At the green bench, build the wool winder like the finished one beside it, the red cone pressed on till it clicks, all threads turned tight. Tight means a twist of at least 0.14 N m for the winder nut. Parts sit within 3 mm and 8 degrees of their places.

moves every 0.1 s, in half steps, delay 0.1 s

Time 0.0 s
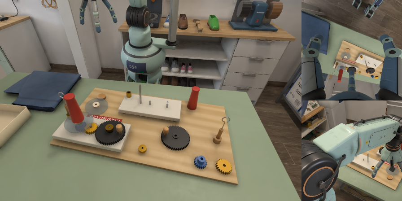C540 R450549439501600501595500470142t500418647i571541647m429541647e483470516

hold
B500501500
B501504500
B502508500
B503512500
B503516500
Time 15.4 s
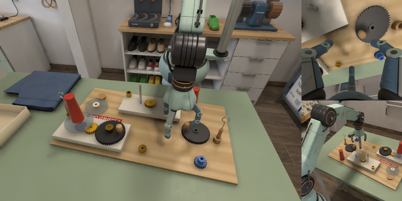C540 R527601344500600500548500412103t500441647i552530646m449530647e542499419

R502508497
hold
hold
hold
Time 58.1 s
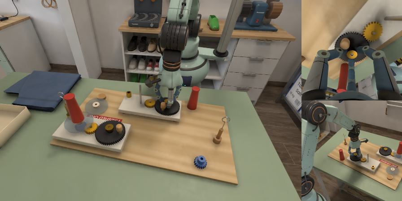C540 R523603376500600500488500599031t500477647i520512647m479511647e541484438

R500498500499382502500
R498498499499384502500
R500500500502382501500
R500500500502382501500
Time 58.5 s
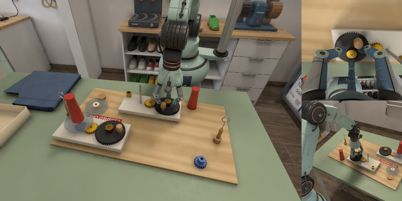C540 R523603376500600499417500556035t500475647i522513646m478512646e542484438

R500500500500382500500
R500500500500382500500
R500500500502384501500
R500500500502382501500i500499501
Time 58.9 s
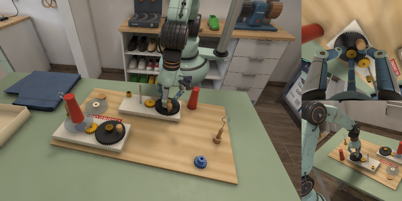C540 R523603376500600500404500471034t500475647i522513646m478512646e541484438

R500500500500382500500
R500500500500380500500
R500500500502382501500i500498500
R500500500502382501500
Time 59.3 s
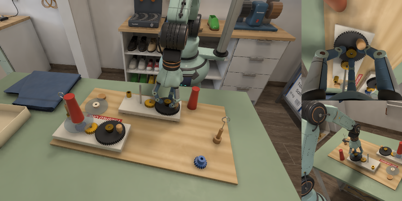C540 R523603376500600500462500408035t500475647i522513647m478512646e541484438

R502502501500384500500
R502500501500382500500
R500500500500382500500
R500500500502382501500
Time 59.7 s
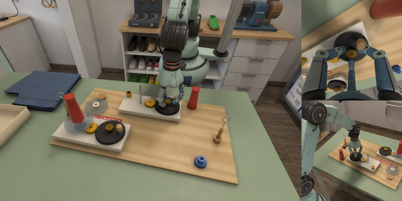C540 R523603376500600500547500412034t500475647i521513647m478512646e541484438

R500500500500384503500
R500500500499382502500
R499500502500388500500
R499500502500426500500
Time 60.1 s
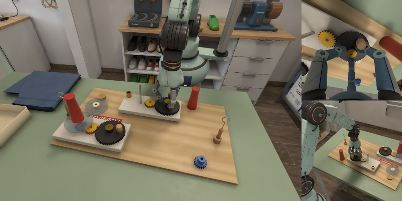C540 R523603376500600500598500481034t500475647i521512647m478512646e542484438

R500500500500470500500i501499499
hold
hold
Rt500505500i496498500m504498500
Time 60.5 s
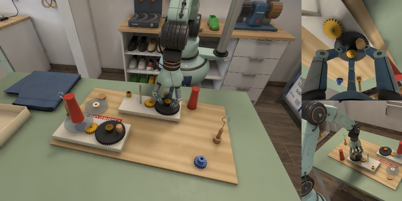C540 R523603376500600500599500514034t500475647i522512646m478512646e541484438

Ri496499500
Rt500505500
R498500499500502500500t500505500i496498500m504498500
R500500500500504500500t500499500m504498500
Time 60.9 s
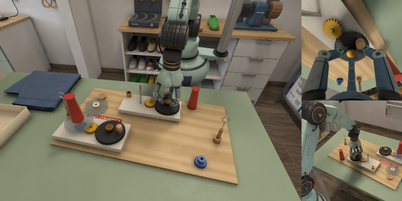C540 R523603376500600500599500513027t500479647i519511646m481510646e541484438

R500500500500512500500t500499500i501500500
R500500500500546500500t500505498i495497498m504498498
R500500500500582500500t500515494i484491492m515492492
R500500500500598500500t500521490i476487485m523487485
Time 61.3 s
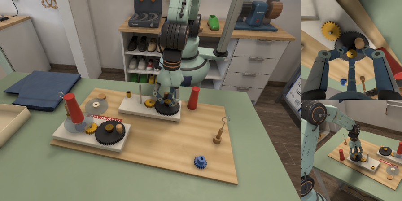C540 R523603376500600500600500497025t500480647i519510647m483510647e541484438

R500500500500602500500t500522488i472485482m526484482
R501500498498602499500i473487482
R501500498498602499500m525483482
R500500497500600500500
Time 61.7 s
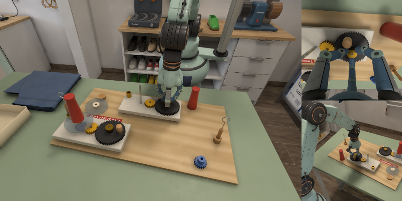C540 R523603376500600500571500429020t500483646i517507646m485510646e542484438

R500500497500602500500i473489483
R500500497498604499500
R500502497498600499500
R500502497498588499500
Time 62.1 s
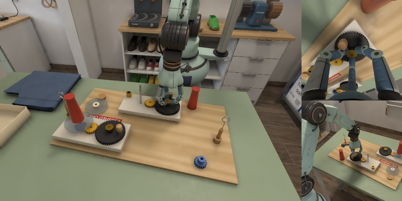C540 R523603376500600500512501401020t500483646i517507646m485510646e541484438

R500504497500574500500
R498504499500558500500
R498504499498544499500i472490483m524483482
R498504499498540499500
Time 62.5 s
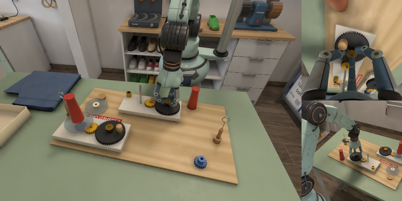C540 R523603376500600501449501414020t500483646i517508646m485510646e541484438

R498504499500540500500
R498504499500540500500
R498504499499540502500
R498504499499540502500
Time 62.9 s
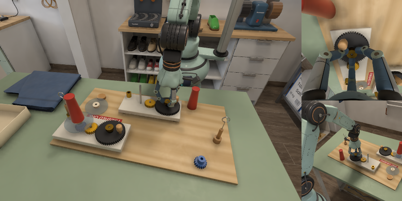C540 R523603376501600500426501433020t500483646i516508646m484510646e541484438

R498504499500540500500
R498504499500540500500
R498504499500538500500
R498504499500528500500
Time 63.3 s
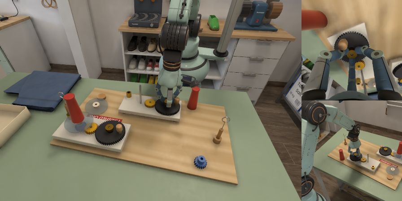C540 R523603376500600500409500458020t500483646i517508646m485510646e541484438

R498506499500520500500i471491483m523482483
R498504499500514500500
R498504499500514500500
R498506499500514500500i470492483m523480483
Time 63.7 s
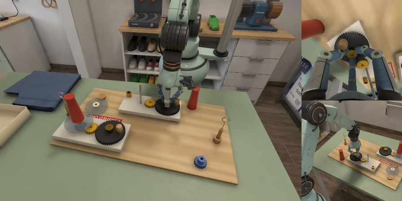C540 R523603376500600500404500472020t500483646i517507646m486511645e541484438

R500500500500496500500
hold
hold
hold
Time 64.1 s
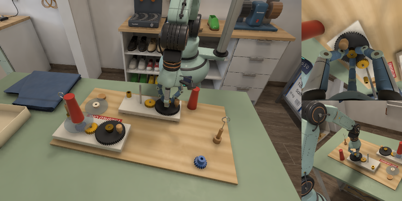C540 R523603376500600500403500474020t500483646i517508646m485511646e541484438

hold
Rt500515493i479492489m517487489
R500500500500502500500t500504498i493498497m505495497
Rt500499500i501501500m499500500
R498498499t500497500i502502500m497501500
R498484499t500496500i503503500m497502500
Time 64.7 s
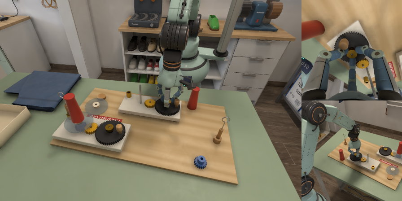C540 R523603376500600500403500474024t500481646i519509646m484512646e542484438

R498468499i502502500
R501454498500498500500t500498500m498501500
R504450491500496500500t500498500i501501500m498500500
R514460468500490500500t500498500m498499500
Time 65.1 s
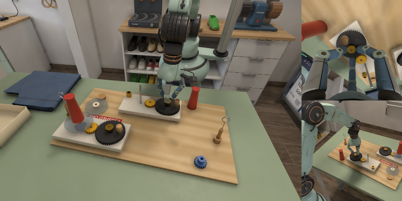C540 R523596375500600500404500474030t500478646i521511646m481513646e542482441

R523474442500484500500i501501500
R530492423500480500500t500499500m498499500
R534504411500478500500
R538512406500476500500
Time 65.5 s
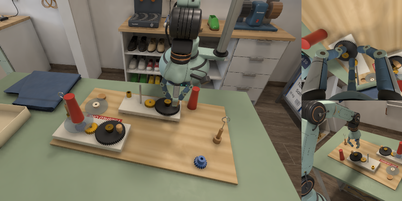C540 R528591362500600500407500462033t500476646i522512646m479512646e543484437

R539516404500476500500
R536520407498476499500
R536526407498476499500
R536530407497476500500t500499500
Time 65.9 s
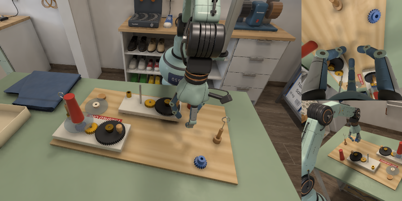C540 R535594344500600501415501448033t500476646i522512646m478512646e545496421

R536532412497476500500
R530530423498478499500
R524530438500480500500
R515526459499484502500
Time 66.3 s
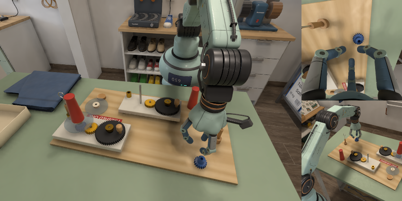C540 R543601323500600501427501432034t500475646i522512646m478512646e548513407

R509522477497490500500
R504512491
hold
R498500499
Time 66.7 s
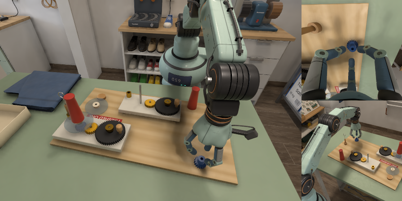C540 R544605319500600500431500428034t500475646i522512646m478512646e549521402

hold
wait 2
R501512498
R502526497
R502532497
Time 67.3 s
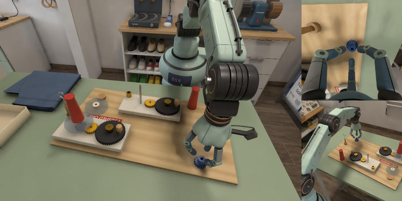C540 R544606318500600500431500428034t500475646i522512646m478512646e549521402

R501528498
R500516500
R500506500
hold
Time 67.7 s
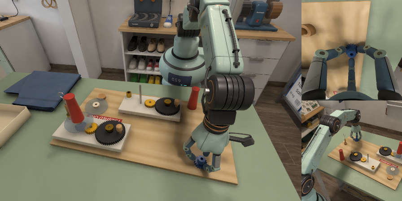C540 R545611318500600500431500428034t500475646i522512646m478512646e549524401

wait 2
R499502502t500504500i496499500m503498500
hold
Ri496498500m503498500
Rt500504500i496498500m504498500
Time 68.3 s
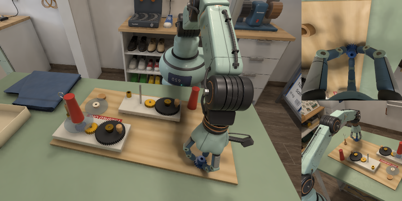C540 R544612318500600500431500428031t500477646i520512646m479511646e549524401

Rt500504500i497498500
Ri496498500m504498500
Rt500504500i496498500m504498500
Rt500504500i496498500
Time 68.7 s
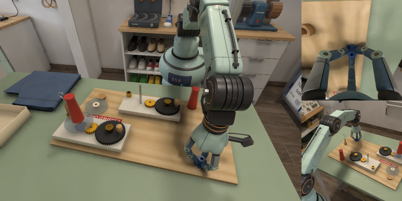C540 R544612318500600500431500428021t500482646i516509646m484509646e549524401

Rt500499500i499499500m501500500
R500498500t500505497i493495496m507496496
R496486505t500510494i486491491m514492491
R492472511t500515493i481489488m518490489
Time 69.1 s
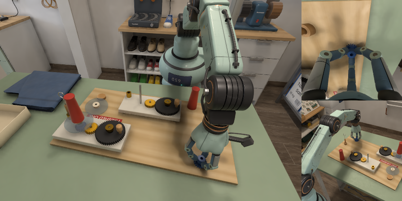C540 R544611318500600500431500428017t500483646i514508646m486508646e549524401

R476460529i483490489
R461454549m516491491
R449450562
R444450568
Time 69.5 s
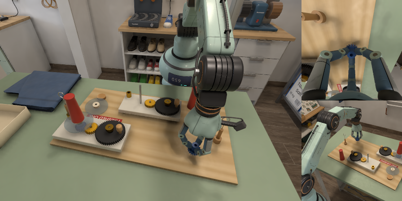C540 R538603326500600500431500428015t500484646i513508645m487508645e547514406

R442452571
R444454573
R444454573
R441456573
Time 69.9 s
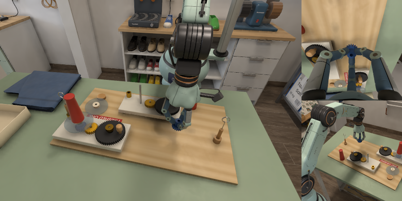C540 R528594340500600499431500428015t500484646i513508645m487508645e542499419

R440460575
R440462575
R440462575
R438464576i485489490m515490491
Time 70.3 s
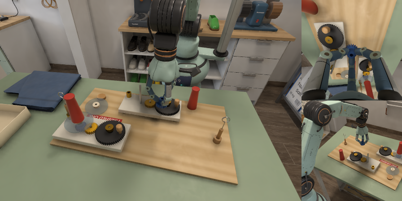C540 R515585356500600499431500428015t500484646i513508645m487508645e539488432

R438470576
R440476575
R445486567
R457496555
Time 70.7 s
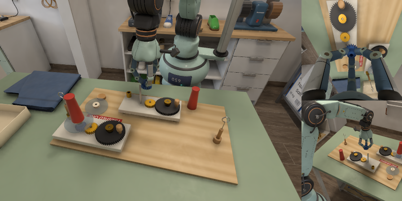C540 R501578375501600499431500428015t500484646i513508645m486508645e538481444

R472510534
R487518518
R495512506502500501500
R499504502
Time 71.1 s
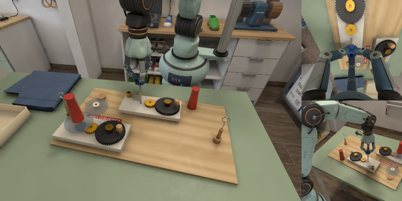C540 R495580382501600499431500428015t500484646i513508645m486508645e537480447

R500502500502500501500
hold
hold
hold
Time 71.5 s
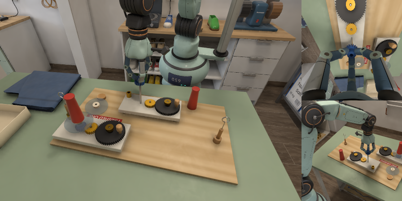C540 R495580382500600500431500428015t500484646i513508645m486508645e537480447

R501502498501496498500
R501506498501492496500
R501510496501492496500i485488490m515490491
R500510497502494497500
R501510498501498498500
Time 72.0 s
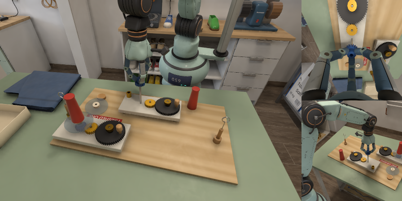C540 R496581381502600501434502425015t500484646i513508645m486507645e536481446

R502512501
R502512501
hold
R500502500
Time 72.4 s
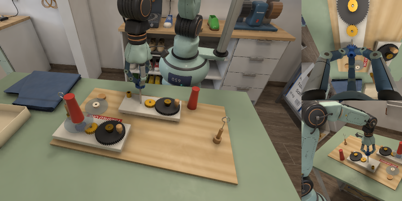C540 R496583381503600502435503424015t500484646i513508645m487507645e535481445

Rt500515492i486488491m514490492
hold
R500502500
R500512500
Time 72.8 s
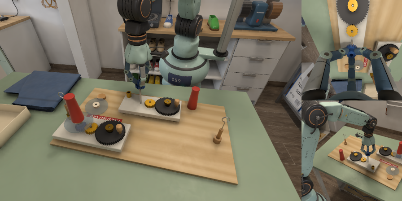C540 R496584381503600501435503424015t500484646i513508646m486507645e535481445

R500526500
R500542500
R500556500
R500566500
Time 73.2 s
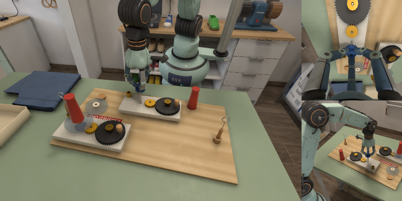C540 R496589381503600502435503424015t500484646i513508646m486507645e534483443

R500564500
R502552501
R502536501
R500522500
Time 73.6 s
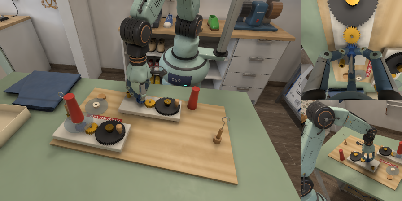C540 R496603381503600502435503424015t500484646i513508646m486507645e531487437

R500512500
hold
hold
R500500500
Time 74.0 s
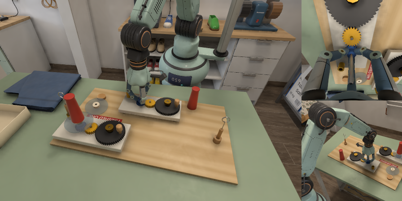C540 R496605381503600501435503424015t500484646i513508646m486507645e530488436

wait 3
R500502500t500510495i490492494m509493495
Rt500502499i498498499m502498499
R502504501t500498500i501501500m499501500
R502500501t500497500i503502500m497502500
R500484500t500493500i507503500m494503500
R498468499499498502500t500491500i510505500m491505500
R483458500498498503500i508504501m492505501
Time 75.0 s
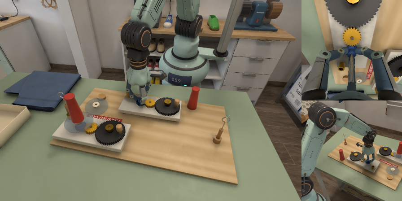C540 R496605381503600502435503424021t500481646i515509646m484509646e530487437

R464460501499500504500t500496501m495503501
R433476500499500504500
R407490501499498502500
R396506500
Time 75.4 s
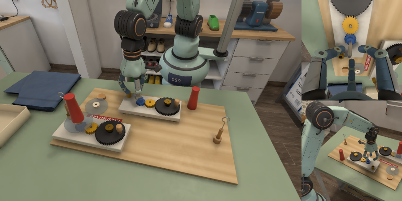C540 R488596381500600500435500424039t500473647i524514647m476514646e530486439

R394514501500498500500
R394522501
R399528502500498503500
R410532500500498503500
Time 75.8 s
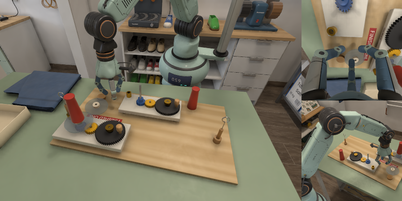C540 R465599382501600500437501423039t500473647i524514647m476514646e517494435

R426532500499498502500
R450528500499498502500
R473524500
R490514500
